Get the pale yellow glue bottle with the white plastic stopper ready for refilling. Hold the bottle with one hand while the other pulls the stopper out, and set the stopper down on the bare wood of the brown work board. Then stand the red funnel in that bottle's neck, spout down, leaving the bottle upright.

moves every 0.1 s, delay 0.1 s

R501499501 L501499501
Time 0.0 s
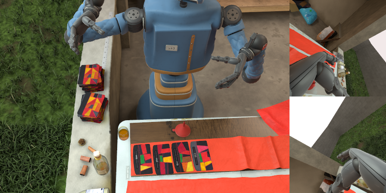C554 R445671440543509410412523459096t517487622i529606624m506607625r482607621e409727509 L573712434401514496491462592096t517513622i529394624m506393625r482393621e637769478

hold
R501498502 Lr501511502
Lr504542495
Lr505564468
Lr504554450
Lr501527455
hold
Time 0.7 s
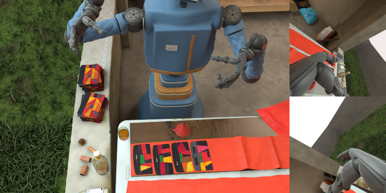C554 R445671440543509410412523459096t517487622i529606624m506607625r482607621e409726509 L573712434401515496491462592096t517513622i529394624m506393625r487459585e637769478

Lr500501492
Lr500499494
R500506498501500501500 L497501499499500498500t500494502i499506501m500506500
R499518493502500502500 L490505496497501494500t500489502i499511501m500512500r500499497
R498530489503499504500e499522507 L483508492495502490500t500488502i499511501m500512500
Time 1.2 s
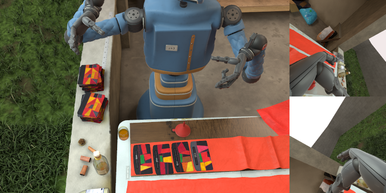C554 R445674439543510410411523460096t517487622i529606624m506607625r482607621e408728511 L572713433402517496490463592096t517511623i529398624m506396625r487460567e636769478

R497538486504499505500e504533498 L479510489494502488500t500488500i499512500m500512500
R497543483504500505500 L477513488493502487500t500490500i499512500m500512500
R497546482505500505500 L476514487493502486500t500491500i499511500m500512500
R497546482505499505500 L475513488493502485500t500489500i500504500m500510500
R497547482505499505500 L475513488492502485500t500496500i500505500m500505500
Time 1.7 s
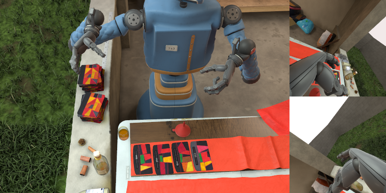C554 R443697430543521412410518460096t517487622i529606623m506607625r482607621e411748513 L559721426409541497487478597061t517493624i527416625m506415625r487460567e632764473

R497547482505500505500 L475513487492502486500t500498500m500503500
R497546482505500505500e507523509 L475513487493502486500t500498500
R497546482505499505500e506519510 L475514488493502485500t500492499i500503500m500505499r500500499
R497547482505499505500e506518509 L474514488492502486500t500501500i500501500m500501500r500501500
R498547482505500506500 L476512489493501487500t500497500i500502500m500502500r500501500
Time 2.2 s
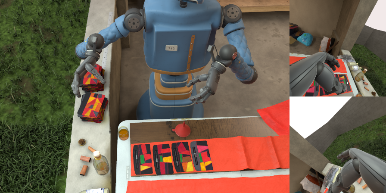C554 R440725419542534416409513460096t517487622i529606623m506607625r482607621e415761518 L544730418424564493488496599048t517486624i527420625m506421624r487460566e625758467

R498546482505500506500 L481510491495501489500t500501500i500499500m500498500r500500501e494484492
R497546482505499505500 L488507494496501493500e501484495
R497546482505499505500 L496502498498500497500i500499500
R498545482505500505500
R498546482505500505500
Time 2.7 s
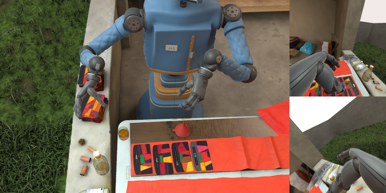C554 R438752408539546420409508460096t517487622i529606623m506607625r482607621e419769520 L537735414434574489489505599049t517486624i527420625m506420624r487460567e623752465

R497546481505500505500e509510494
R497546482505500505500
R497545482505499505500
R497546482505499505500
R497542483504500505500
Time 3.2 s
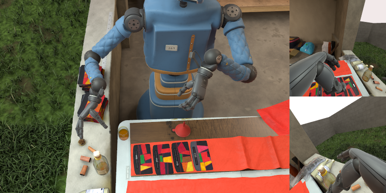C554 R436779397535557426409503459096t517487622i529606623m506607625r482607621e425775516 L537735414434574489489505599050t517486624i527420625m506420624r487460567e623752465

R498534486503500504500e511508488
R499522491502500503500
R500509497
hold
hold
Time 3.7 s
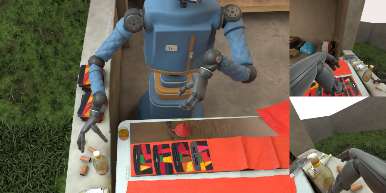C554 R435794392532562429409500459096t517487622i529606623m506607625r482607621e429778513 L537735414434574489489505599050t517486624i527420625m506420624r487460567e623752465

hold
hold
hold
R501496502 L502498502
hold
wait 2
